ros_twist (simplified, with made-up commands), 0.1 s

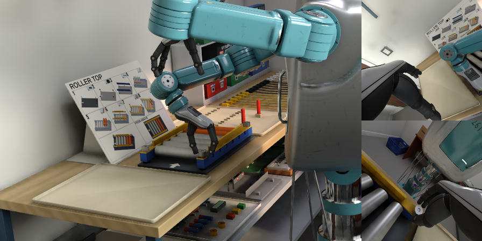R 410 -51 70, 0 1 -100, -99 14 0, 29, tips 15 25 125, 21 69 126, 4 69 126. L 412 89 336, 0 0 -100, -100 0 0, 96, tips 15 12 123, 21 -106 124, 4 -106 125. Base. Camera -131 1557 623, 34 -90 -26, -94 -33 -8

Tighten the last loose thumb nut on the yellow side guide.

right_twist: {linear: {x: 0.004, y: -0.004, z: 0.005}, angular: {x: -0.04, y: 0.01, z: 1.63}}
right_gripper: {position: 0.029}
right_thumb: {thumb_x: 0.000, thumb_y: 0.000, thumb_z: 0.000}
right_index: {index_x: 0.000, index_y: 0.000, index_z: 0.000}
right_middle: {middle_x: 0.000, middle_y: 0.000, middle_z: 0.000}
left_twist: {linear: {x: 0.000, y: 0.000, z: 0.000}, angular: {x: 0.00, y: 0.00, z: 0.00}}
left_gripper: {position: 0.096}
left_thumb: {thumb_x: 0.000, thumb_y: 0.000, thumb_z: 0.000}
left_index: {index_x: 0.000, index_y: 0.000, index_z: 0.000}
left_middle: {middle_x: 0.000, middle_y: 0.000, middle_z: 0.000}
cmd_vel: {linear: {x: 0.000, y: 0.000}, angular: {z: 0.00}}
